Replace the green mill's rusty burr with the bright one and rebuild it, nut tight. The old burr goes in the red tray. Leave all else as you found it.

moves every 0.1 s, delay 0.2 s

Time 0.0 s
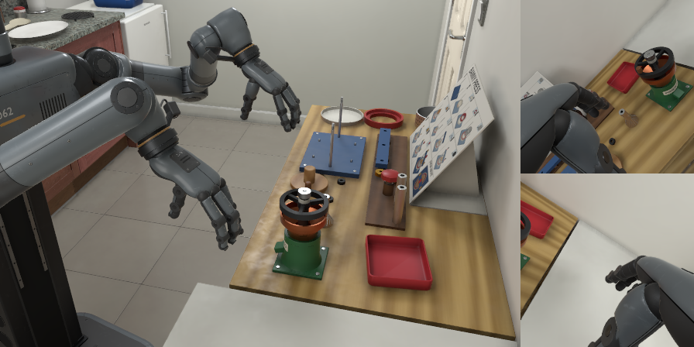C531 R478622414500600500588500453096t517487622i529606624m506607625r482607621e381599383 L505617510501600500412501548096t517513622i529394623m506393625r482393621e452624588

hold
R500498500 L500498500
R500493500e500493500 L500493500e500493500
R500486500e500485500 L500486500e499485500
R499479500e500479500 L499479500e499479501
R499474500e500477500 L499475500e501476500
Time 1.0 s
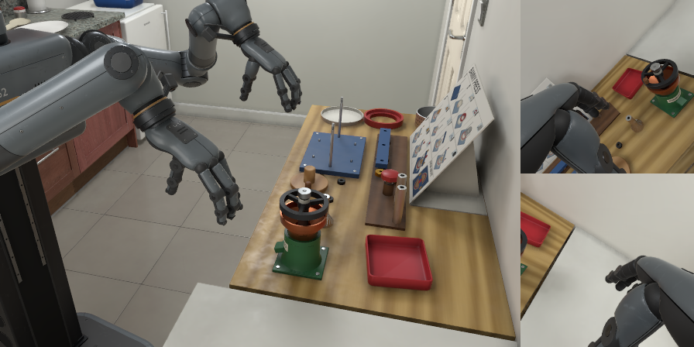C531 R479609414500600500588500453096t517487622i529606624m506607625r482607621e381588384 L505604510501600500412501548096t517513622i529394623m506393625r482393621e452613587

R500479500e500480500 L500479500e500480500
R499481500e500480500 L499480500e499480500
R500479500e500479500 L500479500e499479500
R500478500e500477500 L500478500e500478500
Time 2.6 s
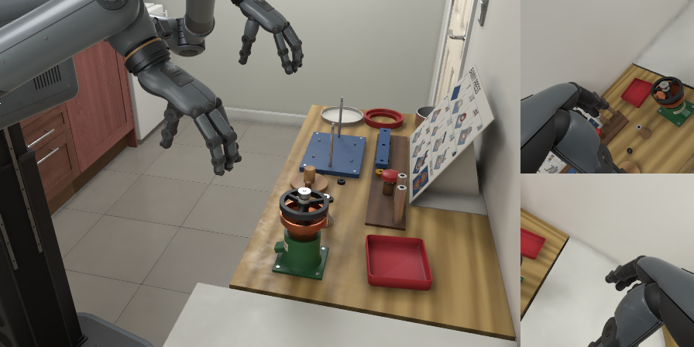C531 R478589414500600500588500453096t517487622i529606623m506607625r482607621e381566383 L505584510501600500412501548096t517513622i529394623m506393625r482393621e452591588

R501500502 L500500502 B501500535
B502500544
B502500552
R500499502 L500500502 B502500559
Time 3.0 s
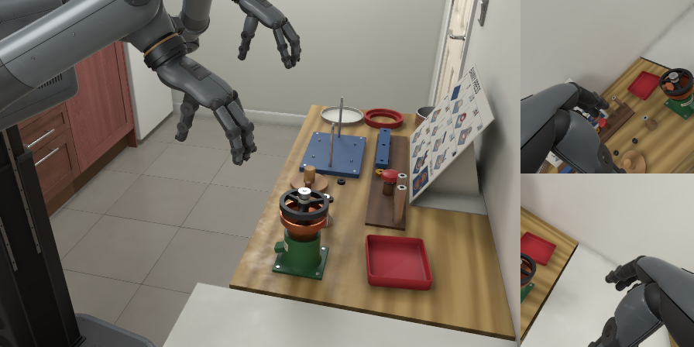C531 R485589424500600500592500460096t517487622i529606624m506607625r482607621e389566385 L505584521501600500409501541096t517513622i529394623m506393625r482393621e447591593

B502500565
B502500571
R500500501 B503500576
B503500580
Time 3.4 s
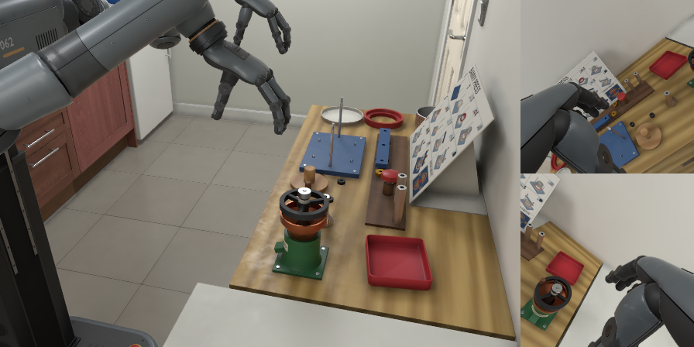C531 R499589449500600500597500477096t517487622i529606623m506607625r482607621e410566393 L501584548501600500403501524096t517513622i529394623m506393625r482393621e431591608

B503500582
R500499501 B503500583
L499499501 B503500582
B502500581
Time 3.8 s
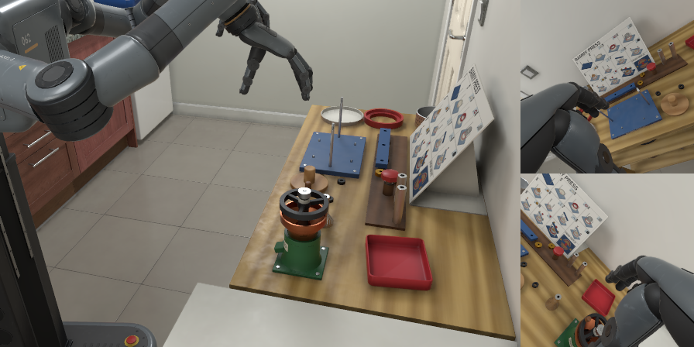C531 R510589485500600500600500500096t517487622i529606623m506607625r482607621e436566409 L488584581501600500400501501096t517513622i529394623m506393625r482393621e407591622

B502500577
L499499499 B503500574
B503500568
R500500499 B502500561
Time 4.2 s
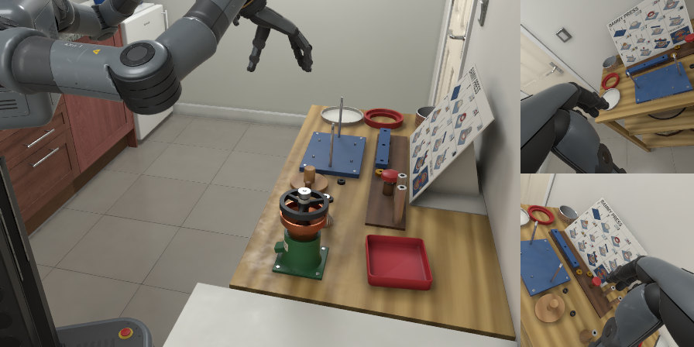C531 R511589522500600500597500524096t517487622i529606623m506607625r482607621e458565431 L467584611501600500403501477096t517513622i529394623m506393625r482393621e379591631

B502500553
R500500498 L500499498 B502500545
B501500537
R501500498 B501500527
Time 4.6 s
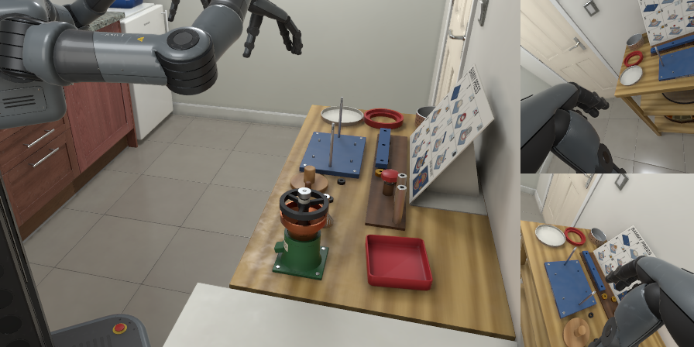C531 R507589549500600500591500541096t517487622i529606623m506607625r482607621e471565451 L448584629501600500408501460096t517513622i529394623m506393625r482393621e356591633

L501500499 B501500517
R501500497 L502500498 B500500507
R501500498
hold
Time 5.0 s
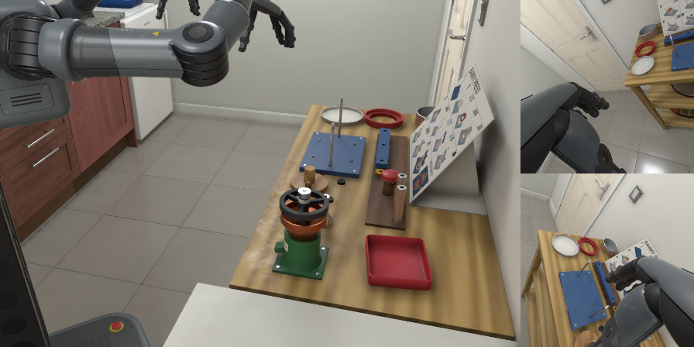C531 R504589560500600500588500547096t517487622i529606623m506607625r482607621e476565461 L439584635501600500411501454096t517513622i529394623m506393625r482393621e345591633

hold
hold
hold
hold
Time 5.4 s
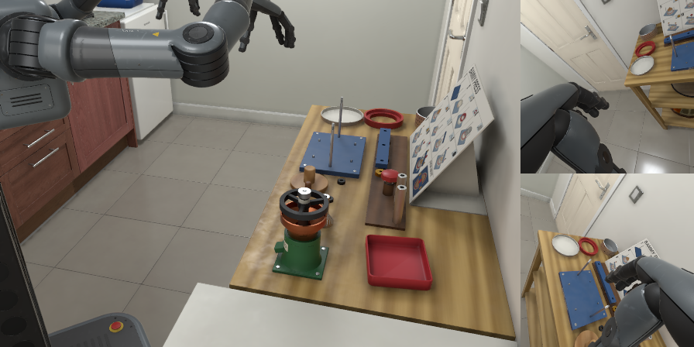C531 R504589559500600500588500547096t517487622i529606623m506607625r482607621e476565461 L440584634501600501411501454096t517513622i529394623m506393625r482393621e345591633

R498501501502500501500
R495501503505501504500
R491502505508502508500
R487502508512503511500e499506493
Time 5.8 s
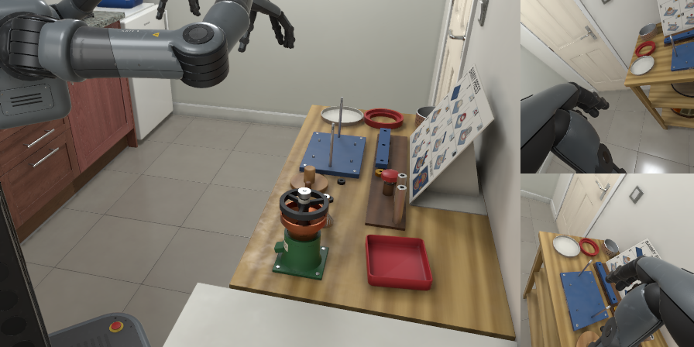C531 R503589560499600502588500547096t517487622i529606623m506607625r482607621e476566461 L440584634501600500411501454096t517513622i529394623m506393625r482393621e345591633

R484502511516505514500e498508489
R481500512519507518500e497512488
R479496512522509523500e497513488
R477491512524510528500e496515486
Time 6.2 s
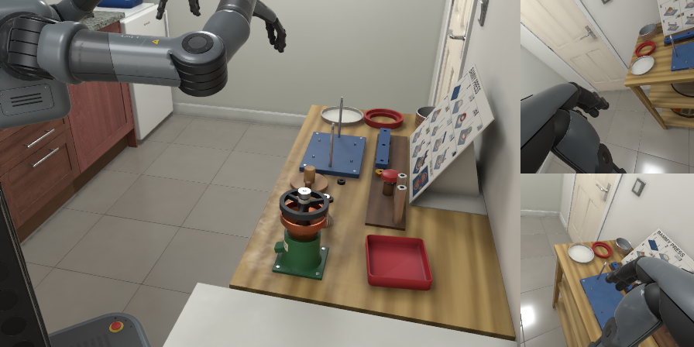C531 R497589564481596522590508542096t517487622i529606623m506607625r482607621e475569458 L440584635501600500411501454096t517513622i529394623m506393625r482393621e345591633

R478483511527512532500e494518483
R481476508528515537500e492518480
R485470504528517542500e491519479
R491462499529519548500e489519477
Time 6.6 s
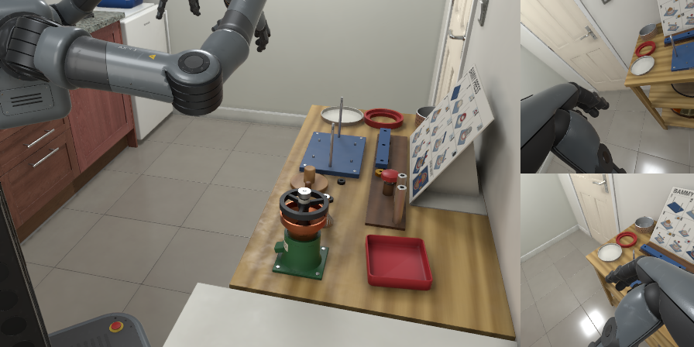C531 R487583571453565559588533534096t517487622i529606623m506607625r482607621e473575452 L440584635501600500411501454096t517513622i529394623m506393625r482393621e345591633

R501458492529520553500e487520476
R513455484529520558500e485519475
R525456476529520561500e483518474
R537461467529520565500e481517474
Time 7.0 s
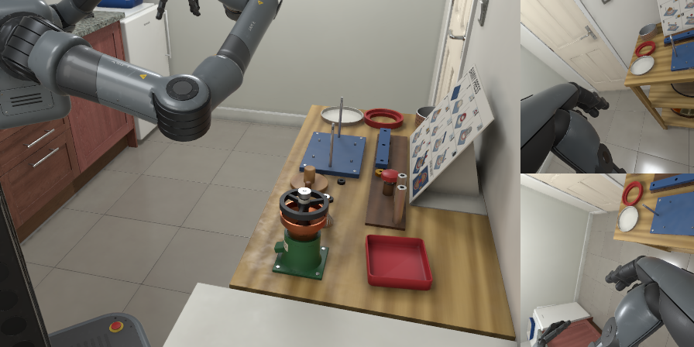C531 R485564570452495588557574536096t517487622i529606623m506607625r482607621e469583443 L440584634501600500411501454096t517513622i529394623m506393625r482393621e345591633

R546470459529519568500e479516472
R554481451530518571500e478514473
R559494445531516572500e477512474
R560509441532516572500
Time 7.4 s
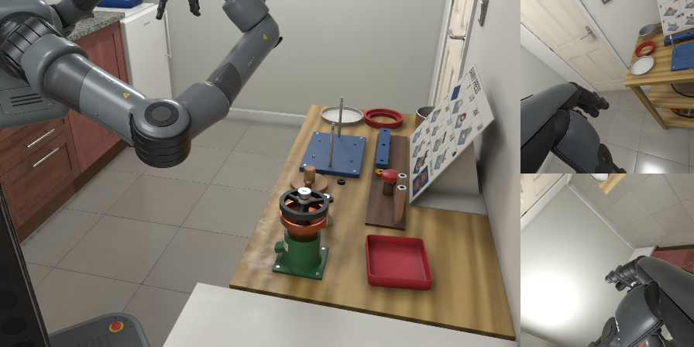C531 R504547554517438577491577564096t517487622i529606623m506607625r482607621e461589431 L440584634501600500411501454096t517513622i529394623m506393625r482393621e345591633

R558524438533516572500
R550537437534517570500
R542548438535518568500
R531557440535519565500
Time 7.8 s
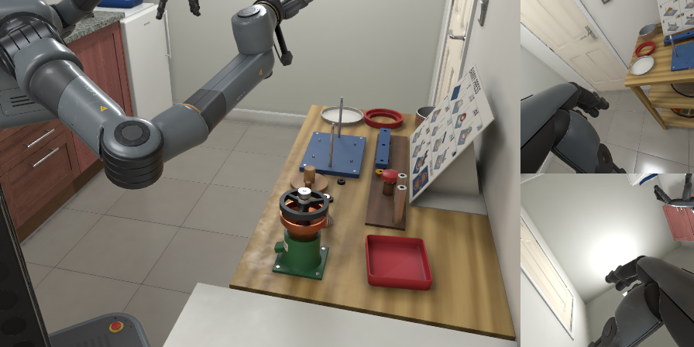C531 R532554526588470538462505592096t517487622i529606623m506607625r482607621e451593420 L440584634501600500411501454096t517513622i529394623m506393625r482393621e345591633

R521563443535521562500
R512561444532525557500e478495482
R506551443525528549500e482489483
R501538445517528539500e486490487
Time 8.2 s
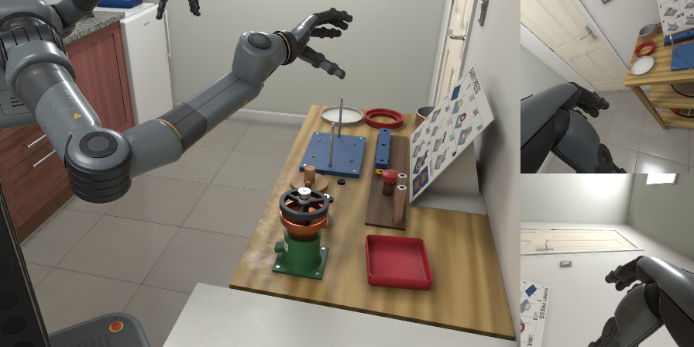C531 R544582499587547515518442580096t517487622i529606623m506607625r482607621e441593411 L440584634501600500411501454096t517513622i529394623m506393625r482393621e345591633

R495530451511526532500
R489526457508524529500
R484523463506521526500
R481521468504519524500
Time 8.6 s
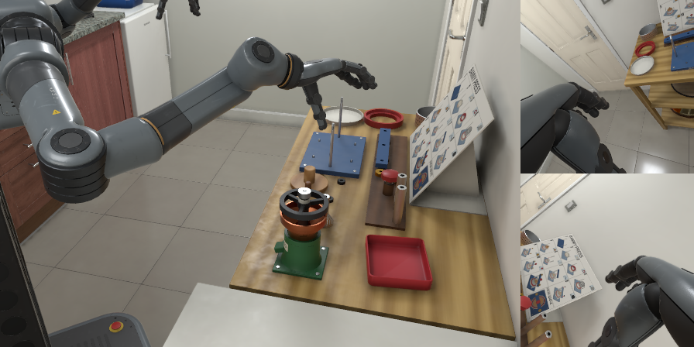C531 R542599476552585504575452546096t517487622i529606623m506607625r482607621e434589405 L440584634501600500411501454096t517513622i529394623m506393625r482393621e345591633

R479518473502516521500
R479515478501514519500e496489495
R480512483501512516500e496489495
R482508487501509513500e497492497
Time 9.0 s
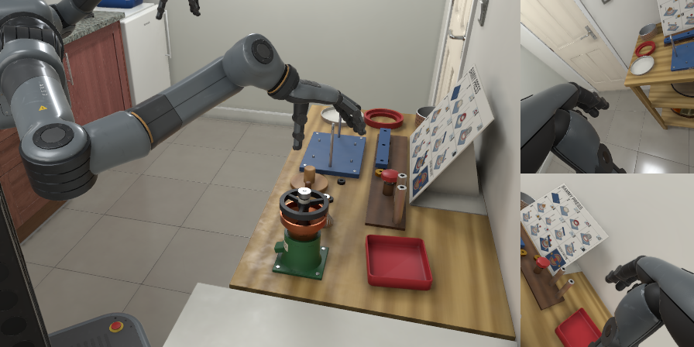C531 R532609463521598500596479520096t517487622i529606623m506607625r482607621e430586402 L440584634501600500411501454096t517513622i529394623m506393625r482393621e345591633

R485506490500507511500
R489504493499505508500
R494503496500503505500
R498501498
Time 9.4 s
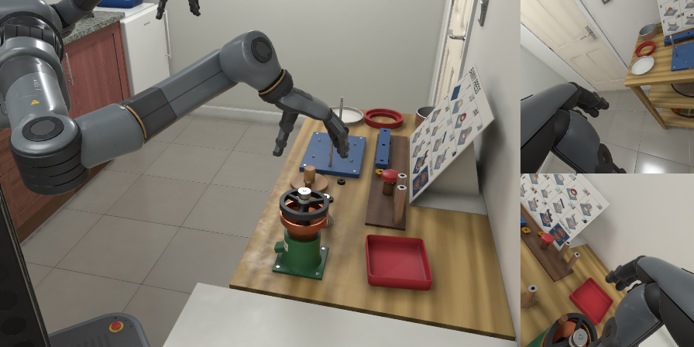C531 R524612458503600500600497507096t517487622i529606623m506607625r482607621e429582400 L440584634501600500411501454096t517513622i529394623m506393625r482393621e345591633

hold
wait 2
Re501503501
Re501511503
hold
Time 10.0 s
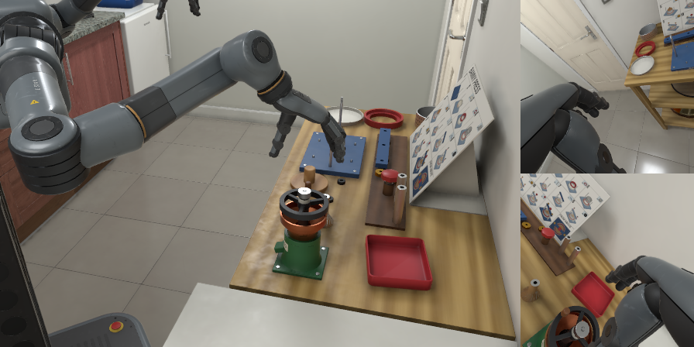C531 R523613457500600500600500505096t517487622i529606623m506607625r482607621e429582400 L440584634501600500411501454096t517513622i529394623m506393625r482393621e345591633

R500500500
hold
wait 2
Rt500499500i500502499
Rt500493497i501509496m500505498r500502499
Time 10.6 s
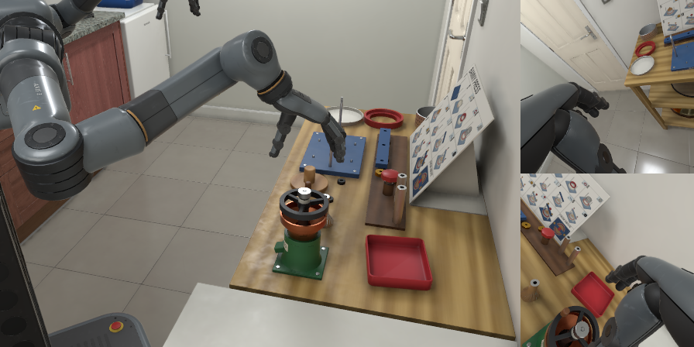C531 R523613457500600500600500505096t517487622i529606623m506607625r482607621e429585401 L440584634501600500411501454096t517513622i529394623m506393625r482393621e345591633

Rt500484492i502515491m500514492r499510495
Rt500480487i502521486m500520486r498517489
Rt500483488i502517486m500514489r498518487
Ri501509490m500511490r499511491
Rt500496496i501505494m500506495r499508493
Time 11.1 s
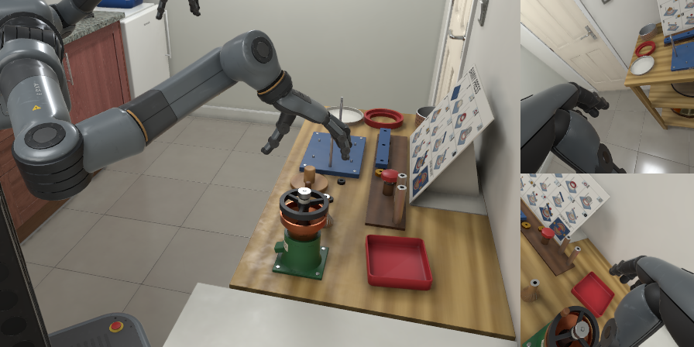C531 R523613457500600500600500505096t517469612i531623614m506623614r481620613e429585401 L440584634501600500411501454096t517513622i529394623m506393625r482393621e345591633

Ri500502498
Rt500500499i500500501m500500501r500500499
R500500500500504500500t500506504i499494506m500493506r501492507
R500500499500511500500t500509509i499488510m500488510r501488510
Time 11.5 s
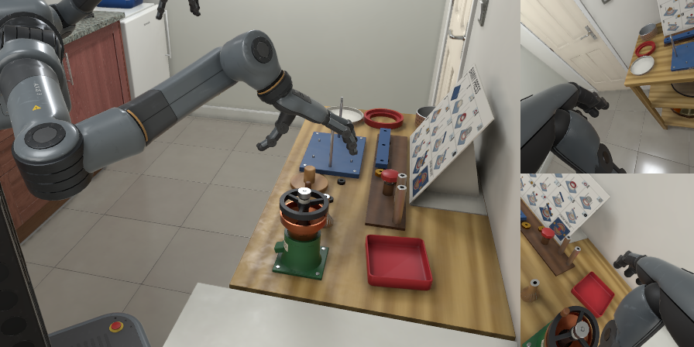C531 R523613457500600500600500505096t517463606i532630606m506631608r480630605e429585401 L440584634501600500411501454096t517513622i529394623m506393625r482393621e345591633

R500500499500516500500t500512509i498486510m500487509r501488509
R500500499499517500500t500513507i498485509m500487508r501487508
R500500500499518500500t500511505i498486508m500487508r501488507
R499501499500518500500i499489506m500489505r501489505
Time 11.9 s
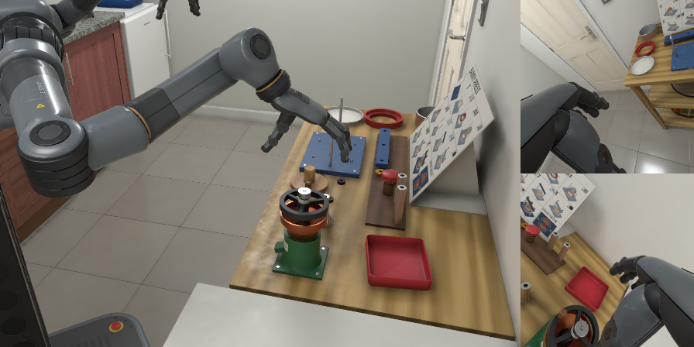C531 R523613457500600500599500488096t517474615i530617617m506618618r481617615e430584401 L440584634501600500411501454096t517513622i529394623m506393625r482393621e345591633

R500501499500518500500i499489504m500488503r501489502
R500501499500518500500t500503502i499489502m500488501r501490501
R500501499500518500500t500504502i499490500m500488500r501488500
R500502499500518500500t500509503i499490499m500488500r501488500
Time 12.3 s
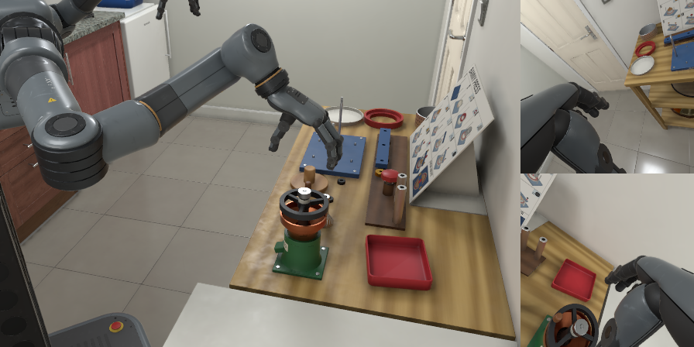C531 R523613457500600500592500462096t517483620i529601625m506603624r482602621e435583403 L440584634501600501411501454096t517513622i529394623m506393625r482393621e345591633

R500502499500518500500t500512503i499490500m500488500r501488500
R500503499500518500500t500510502i499487500m500488500r501488500
R500504499500518500500t500512501i499487500m500488500r501488500
R500504499500518500500t500512500i499489500m500489500r501489500e513501510
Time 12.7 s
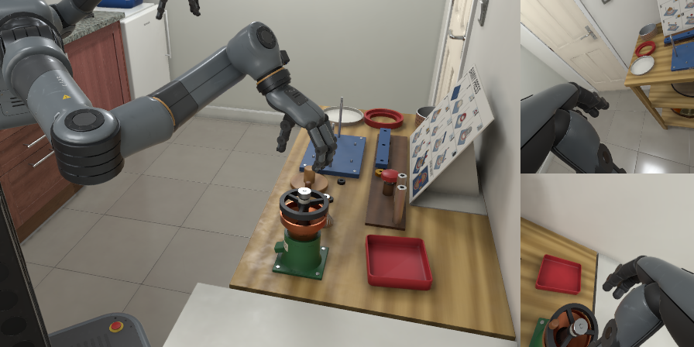C531 R523614456500600500579500438077t517494623i527587625m506587625r484587621e440582406 L440584634501600501411501454096t517513622i529394623m506393625r482393621e345591633

R500508500500514500500t500511500i500495500m500495500r500495500e510494506
R500515499500508500500t500510500i500497500m500496500r500497500e504495502
R500518499500504500500t500511500e500501500
R500517499t500510500
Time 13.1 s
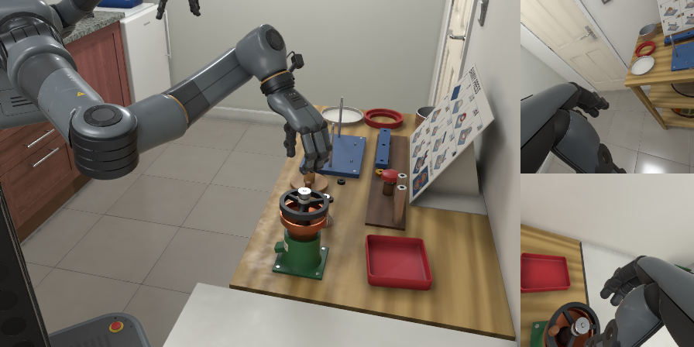C531 R523617456500600499563499422051t517508624i526575625m506576624r485576621e445582410 L440584634501600501411501454096t517513622i529394623m506393625r482393621e345591633

R500512500t500511499i499493499m500496499
Rt500501500i500499500m500501500
Rt500506499i500498500m500499500
Rt500499500i500503500m500502500
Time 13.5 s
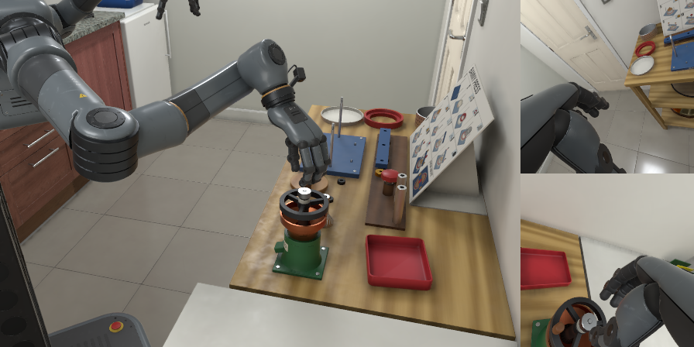C531 R523623456500600499561499421035t517520624i526571624m506572624r485575621e445583410 L440584634501600500411501454096t517513622i529394623m506393625r482393621e345591633

Rm500501500
R500503500
R500508500
R500516500
R501523501501499501500
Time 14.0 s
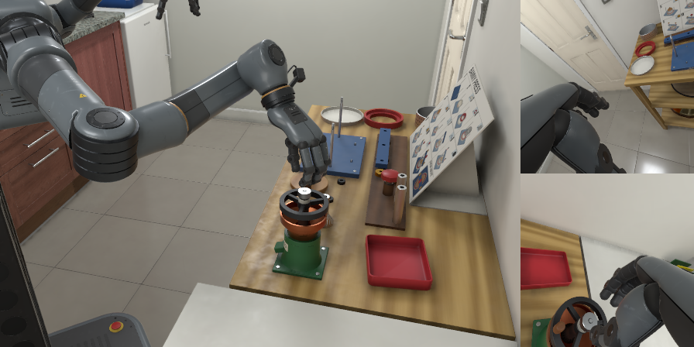C531 R523624456500600499561499421037t517520623i526573624m506574624r485575621e445584410 L440584634501600500411501454096t517513622i529394623m506393625r482393621e345591633

R500523501
R500516500t500501500i500501500
R500509500t500505500i500496500m500496500r500495500
R500504500
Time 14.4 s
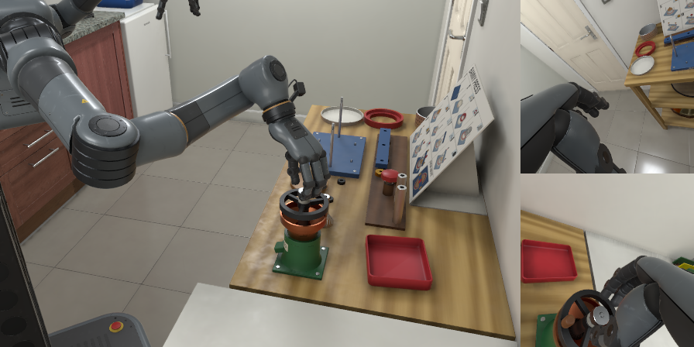C531 R523632457499600500562501421038t517520623i526573624m506574624r485575621e444587411 L440584634501600500411501454096t517513622i529394623m506393625r482393621e345591633

Rt500504500m500496500r500495500
Rt500504500i500496500m500496500r500495500
Ri500496500m500496500r500495500
Rt500504500m500496500r500495500
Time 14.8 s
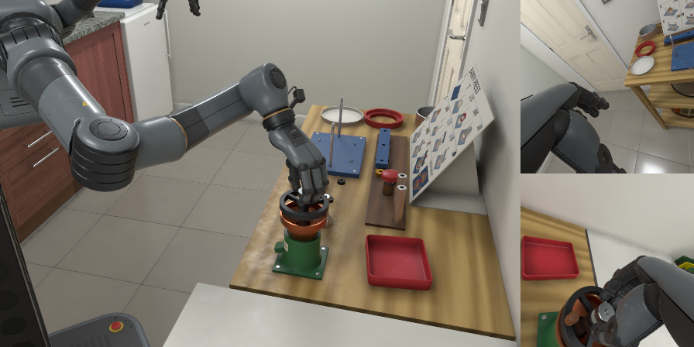C531 R523635457499600500562501421029t517524623i526570624m506570624r485570621e444588411 L440584634501600500411501454096t517513622i529394623m506393625r482393621e345591633

Rt500504500i500496500m500496500r500495500
Rt500499500i500496500m500496500r500495500
Ri500501500m500496500r500495500
Rt500506499i500498500m500499500r500498500
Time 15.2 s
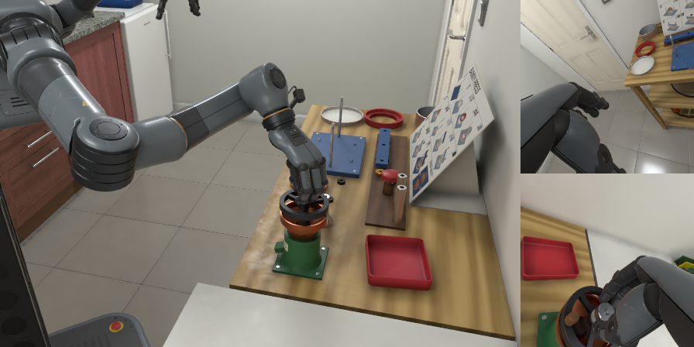C531 R523635457499600500562501421022t517527624i525566624m506565624r486564621e444588411 L440584634501600500411501454096t517513622i529394623m506393625r482393621e345591633

Rt501516496i499494498m500498498
Rt501518495i499491498m500497498
Rt501514496i499493498
Rt502515496i499492498m500495499
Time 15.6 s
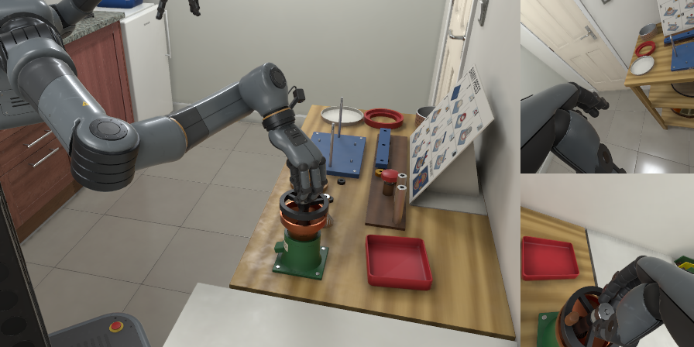C531 R523635457499600500562501421019t517529623i525565624m506564624r486560621e444588411 L440584634501600500411501454096t517513622i529394623m506393625r482393621e345591633

Ri499491497
hold
R500500500500495500500
R500500500500477500500
R499500501500458500500e474469474
R498500501500449500500t501516495
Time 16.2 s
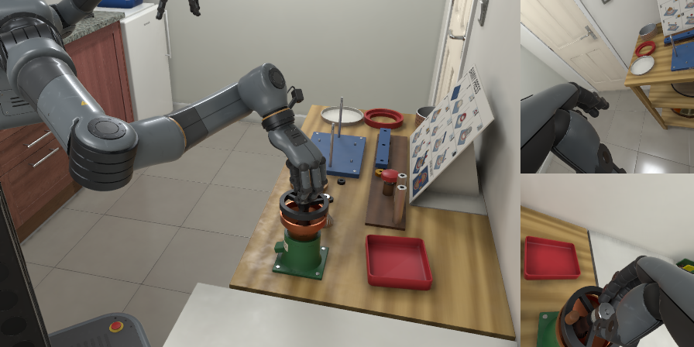C531 R523635457499600500567501426018t517529623i525564624m506563624r486560621e443587410 L440584634501600500411501454096t517513622i529394623m506393625r482393621e345591633

R498501502500448500500t500518494i499490497m500496498
R499501503501448500500t500519493i499488496m500494497
R499500502501449499500t500514496i499491498m500495498
R499500502501454499500t502504499i500498499m500498499
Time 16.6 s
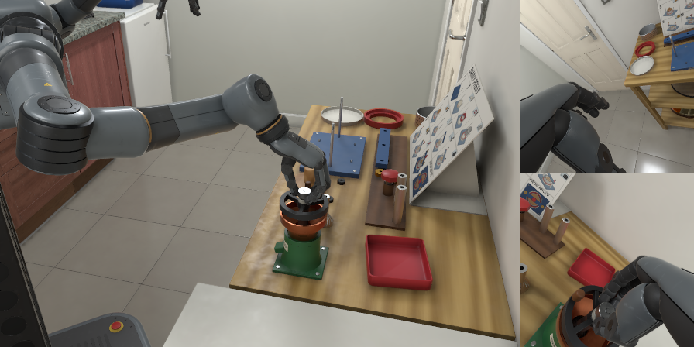C531 R523635456499600499599501489017t517531623i525565624m506564624r486560621e432575400 L440584634501600500411501454096t517513622i529394623m506393625r482393621e345591633

R500500502500459500500t502499500i500501500m500499500r500501500
R500500503500469500500t502499500i500502500m500501500r500502500e506484503
R500500503500484500500t502499500i500502500r500503500 L499501502
Rt502499500i500503500m500502500r500503500
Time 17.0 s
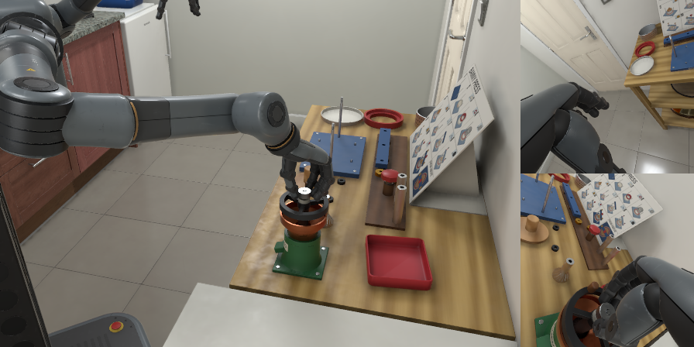C531 R523635456500600500585501552021t517528623i525566624m506565624r486560621e427567398 L440584634501600501411501454096t517513622i529394623m506393625r482393621e345591633

R500499500500500500500t501495500i501506500m500506500r499508500
R500500499500506500500t499491500i501508500m500509500r499512500 L501499499
R500501499500518500500i500505500
R499501499500527500500t499496500
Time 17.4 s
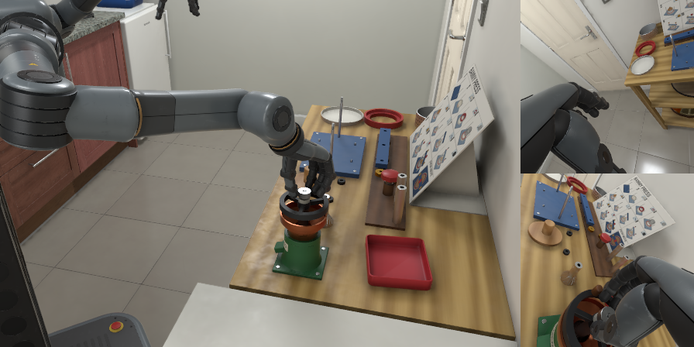C531 R523634457500600500581500558030t519524624i526571624m506570624r486567621e429565398 L439584635501600500411501454096t517513622i529394623m506393625r482393621e345591633

R499500500500530500500t499499500i500501500r500502500
R500500500500525500500
R501499501501513500500
hold
